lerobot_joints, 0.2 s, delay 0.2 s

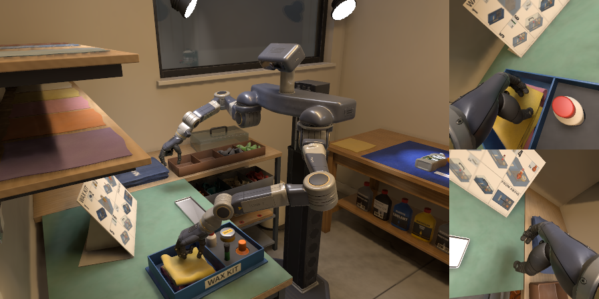R joints 94 94 -96 118 61 -58 55, 417 -400 963, 0 0 -100, 93 -37 0, 50, tips 15 14 124, 23 79 126, 6 79 125, -9 41 66, -21 39 59. L joints 44 77 -102 78 80 -37 -2, 590 154 848, 2 -2 -100, -79 61 -3, 34, tips 15 -22 125, 24 -71 125, 6 -71 125, -10 -40 66, -22 -39 60. Torso joints 566. Base. Camera 955 988 1576, -49 -80 -35, -85 53 -3
{"right_j1.pos": 94.2, "right_j2.pos": 94.3, "right_j3.pos": -96.3, "right_j4.pos": 117.6, "right_j5.pos": 61.0, "right_j6.pos": -58.0, "right_j7.pos": 55.4, "right_grip.pos": 52, "right_thumb_x.pos": 14.8, "right_thumb_y.pos": 13.9, "right_thumb_z.pos": 124.5, "right_index_x.pos": 23.5, "right_index_y.pos": 78.8, "right_index_z.pos": 125.7, "right_middle_x.pos": 6.4, "right_middle_y.pos": 79.0, "right_middle_z.pos": 125.5, "right_ring_x.pos": -9.5, "right_ring_y.pos": 40.7, "right_ring_z.pos": 66.3, "right_little_x.pos": -21.0, "right_little_y.pos": 39.4, "right_little_z.pos": 59.3, "left_j1.pos": 43.9, "left_j2.pos": 77.0, "left_j3.pos": -102.0, "left_j4.pos": 77.5, "left_j5.pos": 80.4, "left_j6.pos": -36.9, "left_j7.pos": -1.6, "left_grip.pos": 35, "left_thumb_x.pos": 15.0, "left_thumb_y.pos": -22.4, "left_thumb_z.pos": 124.5, "left_index_x.pos": 24.0, "left_index_y.pos": -70.9, "left_index_z.pos": 125.3, "left_middle_x.pos": 6.3, "left_middle_y.pos": -71.1, "left_middle_z.pos": 125.0, "left_ring_x.pos": -10.0, "left_ring_y.pos": -39.9, "left_ring_z.pos": 66.4, "left_little_x.pos": -21.5, "left_little_y.pos": -39.1, "left_little_z.pos": 59.6, "t1.pos": 566.1, "forward.pos": 0.0, "left.pos": 0.0, "turn_left.pos": 0.0}

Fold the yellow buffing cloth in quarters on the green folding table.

{"right_j1.pos": 94.2, "right_j2.pos": 94.3, "right_j3.pos": -96.3, "right_j4.pos": 117.6, "right_j5.pos": 61.0, "right_j6.pos": -58.0, "right_j7.pos": 55.4, "right_grip.pos": 52, "right_thumb_x.pos": 14.8, "right_thumb_y.pos": 13.9, "right_thumb_z.pos": 124.4, "right_index_x.pos": 23.4, "right_index_y.pos": 78.9, "right_index_z.pos": 125.7, "right_middle_x.pos": 6.3, "right_middle_y.pos": 79.1, "right_middle_z.pos": 125.4, "right_ring_x.pos": -9.5, "right_ring_y.pos": 40.7, "right_ring_z.pos": 66.4, "right_little_x.pos": -20.8, "right_little_y.pos": 39.4, "right_little_z.pos": 59.3, "left_j1.pos": 43.8, "left_j2.pos": 76.8, "left_j3.pos": -102.0, "left_j4.pos": 77.4, "left_j5.pos": 80.3, "left_j6.pos": -36.8, "left_j7.pos": -1.6, "left_grip.pos": 22, "left_thumb_x.pos": 15.0, "left_thumb_y.pos": -29.4, "left_thumb_z.pos": 124.5, "left_index_x.pos": 24.0, "left_index_y.pos": -64.8, "left_index_z.pos": 125.3, "left_middle_x.pos": 6.3, "left_middle_y.pos": -65.2, "left_middle_z.pos": 125.0, "left_ring_x.pos": -10.0, "left_ring_y.pos": -39.9, "left_ring_z.pos": 66.6, "left_little_x.pos": -21.3, "left_little_y.pos": -39.1, "left_little_z.pos": 59.6, "t1.pos": 566.1, "forward.pos": 0.0, "left.pos": 0.1, "turn_left.pos": 0.0}
